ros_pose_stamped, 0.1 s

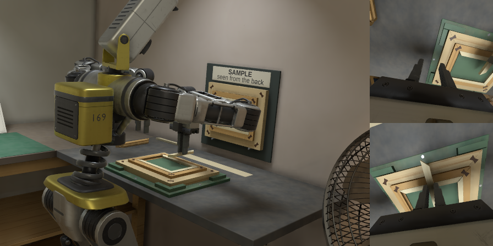R 354 -4 947, 0 0 -100, -1 -100 0, 14. L 315 194 994, 1 -1 -100, 1 -100 1, 40. Base. Camera -720 -1091 1339, 69 70 -19, 72 -69 7
right_pose: {position: {x: 0.3539, y: -0.0037, z: 0.9466}, orientation: {x: 1.000, y: -0.005, z: 0.001, w: 0.002}}
right_gripper: {position: 0.0137}
left_pose: {position: {x: 0.3148, y: 0.1936, z: 0.9941}, orientation: {x: 1.000, y: 0.005, z: 0.003, w: 0.003}}
left_gripper: {position: 0.0397}
base: {forward: 0.0000, left: 0.0000, turn_left: 0.000}

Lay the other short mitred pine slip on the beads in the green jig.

right_pose: {position: {x: 0.3175, y: 0.0419, z: 0.9430}, orientation: {x: 1.000, y: -0.002, z: -0.001, w: -0.002}}
right_gripper: {position: 0.0000}
left_pose: {position: {x: 0.3185, y: 0.2424, z: 0.9989}, orientation: {x: 1.000, y: 0.005, z: 0.002, w: -0.001}}
base: {forward: -0.0001, left: 0.0000, turn_left: 0.000}
